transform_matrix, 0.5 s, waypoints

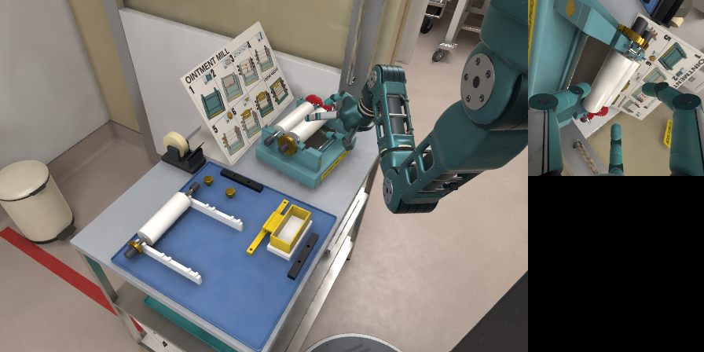R 572 -72 177, 76 34 -56, 48 28 83, 87, tips 0 -52 153, 45 26 152, -45 26 152. Base. Camera -151 412 825, 64 -27 -72, -39 -92 0
matrix: -0.437 0.485 0.758 0.572 0.898 0.284 0.336 -0.072 -0.052 0.827 -0.559 0.177; gripper: 0.087; thumb: 0.000 -0.052 0.153; index: 0.045 0.026 0.152; middle: -0.045 0.026 0.152
base: 0.000 0.000 0.000

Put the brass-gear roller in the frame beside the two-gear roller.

matrix: -0.490 0.420 0.764 0.638 0.869 0.302 0.391 0.053 -0.066 0.856 -0.513 0.231; thumb: 0.000 -0.053 0.153; index: 0.045 0.026 0.153; middle: -0.046 0.026 0.152
base: 0.000 0.000 -0.001
